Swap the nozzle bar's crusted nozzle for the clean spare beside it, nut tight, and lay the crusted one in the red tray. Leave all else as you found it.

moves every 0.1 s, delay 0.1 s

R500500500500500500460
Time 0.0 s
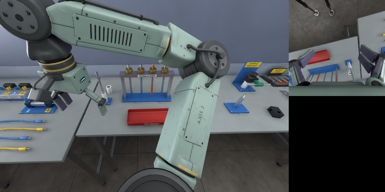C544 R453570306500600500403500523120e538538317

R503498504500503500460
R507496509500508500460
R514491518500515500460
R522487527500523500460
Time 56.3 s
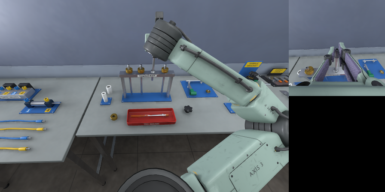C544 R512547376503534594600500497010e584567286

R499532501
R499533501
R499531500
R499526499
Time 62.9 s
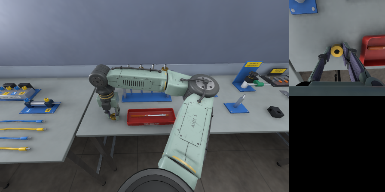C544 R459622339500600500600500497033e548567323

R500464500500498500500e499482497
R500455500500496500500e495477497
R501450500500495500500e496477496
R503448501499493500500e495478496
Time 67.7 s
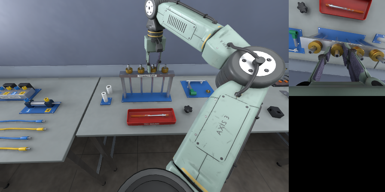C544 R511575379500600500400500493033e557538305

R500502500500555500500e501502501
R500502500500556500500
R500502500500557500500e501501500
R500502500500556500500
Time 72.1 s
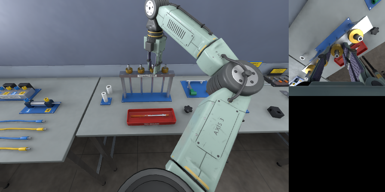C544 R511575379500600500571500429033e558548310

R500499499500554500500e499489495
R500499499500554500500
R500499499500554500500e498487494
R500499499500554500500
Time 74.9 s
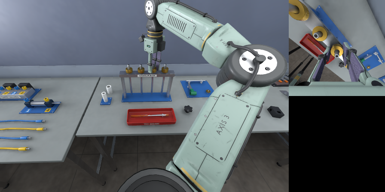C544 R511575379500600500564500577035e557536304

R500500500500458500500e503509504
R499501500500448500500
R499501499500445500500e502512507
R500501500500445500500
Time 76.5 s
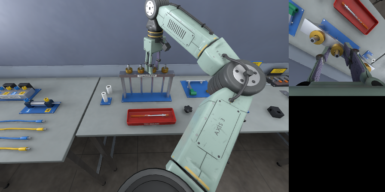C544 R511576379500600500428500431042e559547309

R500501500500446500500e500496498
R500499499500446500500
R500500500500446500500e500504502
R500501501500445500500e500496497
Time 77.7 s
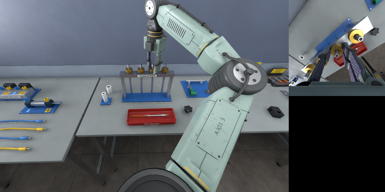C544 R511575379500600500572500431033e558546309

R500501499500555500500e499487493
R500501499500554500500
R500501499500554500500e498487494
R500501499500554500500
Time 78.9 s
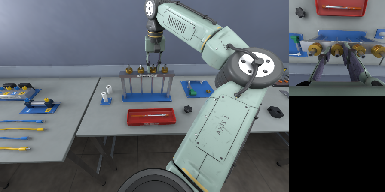C544 R511576379500600500400500504033e557538305

R500501500500554500500e501502500
R500501500500555500500
R500501500500554500500e501502501
R500501500500555500500
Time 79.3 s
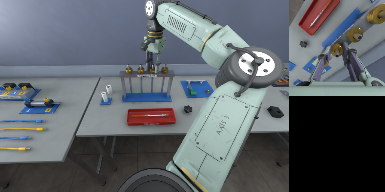C544 R511576379500600500434500575033e557538305

R500501500500553500500e500500499
R500501500500555500500e500500499
R500501500500554500500
R500501500500555500500
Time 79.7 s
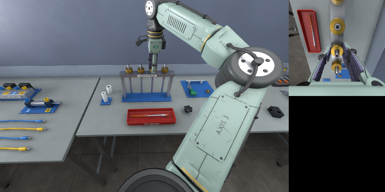C544 R511576379500600500507500600033e557538305

R500501500500551500500e497488494
R500501500500531500500
R500501500500513500500
hold
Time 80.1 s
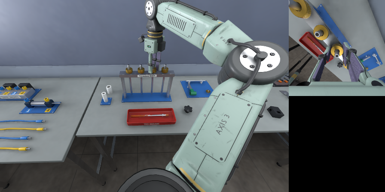C544 R511576379500600500561500579033e556534303

hold
R500501500500501500510
R500501500500499500509
R500500500500480500500
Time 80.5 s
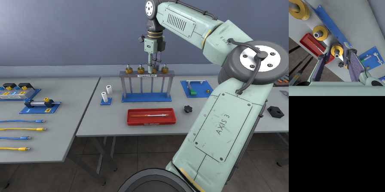C544 R511576379500600500563500578036e556534303

R500499500500459500500e503509504
R500500500500448500500
R500500500500446500500
R500500500500446500500e503512505
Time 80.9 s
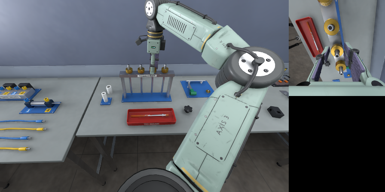C544 R511576378500600500508500600042e557538305

R500500500500446500500
R500500500500446500500e502511505
R500500501500446500500
R500500500500446500500e501510505
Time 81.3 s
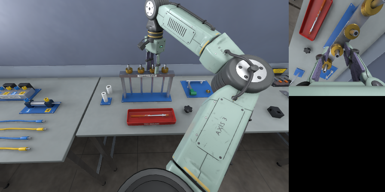C544 R511576379500600500434500575042e558543307

R500500500500445500500
R500501500500445500500e500509504
R500501500500446500500e500505503
R500500500500446500500e500497499
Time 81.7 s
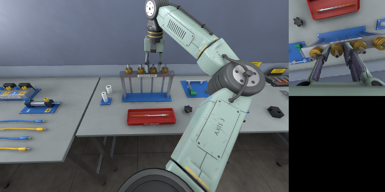C544 R511576379500600500400500505042e559548309

R500499500500446500500
R500500500500446500500e500504501
R500501501500446500500e500497498
R500500500501446500500e500496498
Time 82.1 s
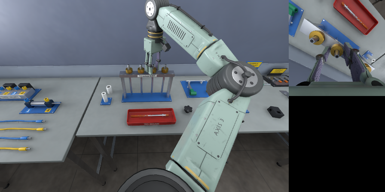C544 R511576379500600500428499431042e559549310

R500499500501447500500
R500500500500447500500e500498499
R500500500500446500500e500495498
R500499499500446500500
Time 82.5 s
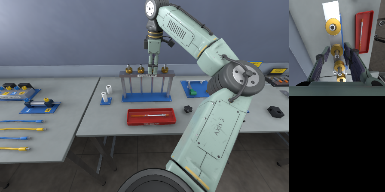C544 R511576379500600500498500400042e559548309

R500501500500445500500e500502501
R500501501500446500500e499495498
R500499500500449500460
R500500500500466500460
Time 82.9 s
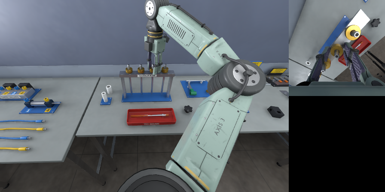C544 R511576379500600500570500429042e559547309

R500501500500488500460e501500500
R500500499500518500463
R500499499500542500500e500491495
R500499499500553500500
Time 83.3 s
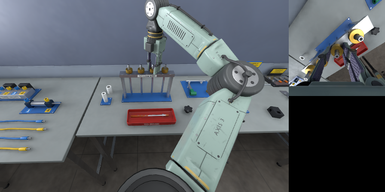C544 R511576379500600500571500430033e559548309

R500499499500555500500e499488494
R500499499500555500500
R500499499500554500500e498487495
R500499499500554500500
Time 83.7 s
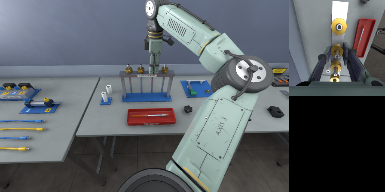C544 R511576379500600500499500400033e558543307

R500499499500555500500e497486494
R500499499500555500500
R500499499500555500500e499497499
R500499499500555500500
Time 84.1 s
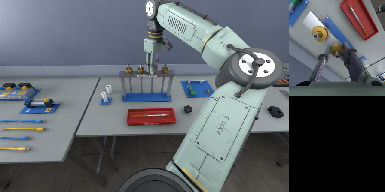C544 R511576379500600500427500432033e558538305

R500499499500554500500e501502501
R500499500500555500500
R500499500500554500500
R500499500500555500500e499500500
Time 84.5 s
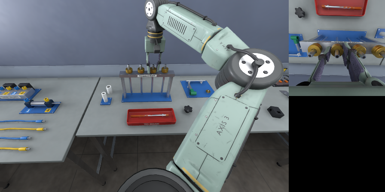C544 R511576379500600500400500504033e558539305

R500499500500555500500
R500499500500555500500e500502501
R500499500500553500500
R500499500500554500500e500501501
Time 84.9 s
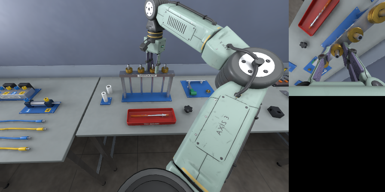C544 R511576379500600500435500576033e557538305

R500499500500554500500
R500500500500556500500
R501500500500556500500e501501500
R501500500500557500500
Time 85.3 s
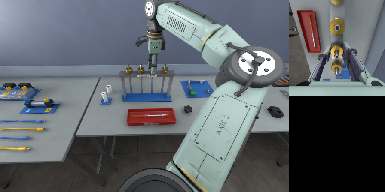C544 R511576379500600500508500600034e557537304

R500500500500552500500
R501500500500533499500
R500500500500514500500
hold
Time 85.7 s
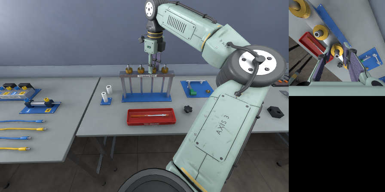C544 R511576379500600500561500579033e557537304

hold
R500500500500501500514
hold
hold
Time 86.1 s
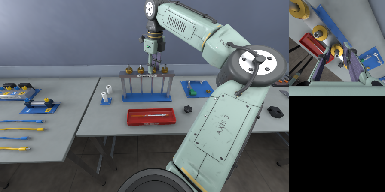C544 R511576379500600500562500578037e557537304

R500499500
hold
R500495500
R500489500
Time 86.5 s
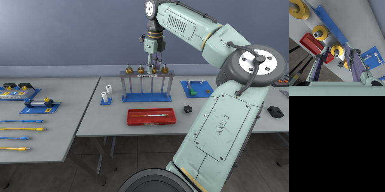C544 R511576379500600500563500578047e557537304

R500481500
R499476500
R500476499
R500479496500499500540
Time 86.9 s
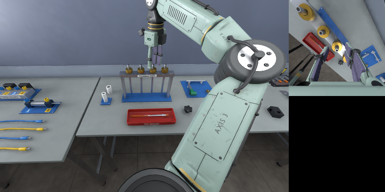C544 R511567379500600500563500578047e554534304

R501486486500496500540
R501492475500492500540e512492481
R501496461500488500540
R501498453500486500540
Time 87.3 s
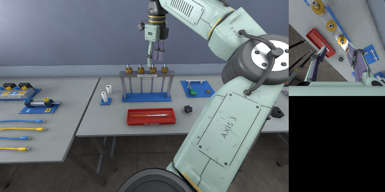C544 R511562371500600500556500583066e556531300

R501500451500485500540
R501500452499485500540
R501500463499489500532
R501500477499493500500e510501487
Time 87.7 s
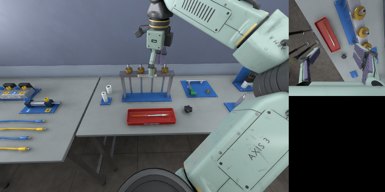C544 R512561350500600501537499593101e567531287

R500501490499496500500e504499494
R500501497
hold
R500500500
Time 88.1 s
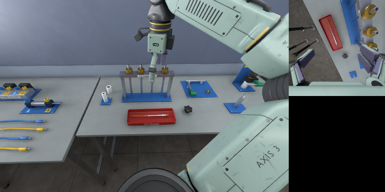C544 R512562346501600501532499595119e569531284

hold
hold
hold
hold
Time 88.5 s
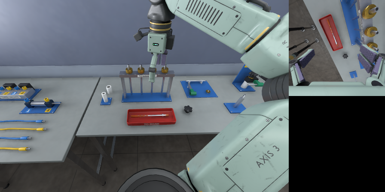C544 R512562346500600500532500595119e569531284

hold
hold
hold
hold
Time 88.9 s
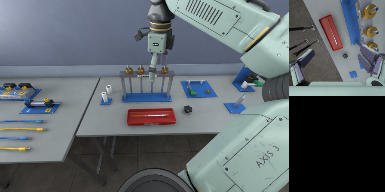C544 R512562346500600500532500595119e569531284

done
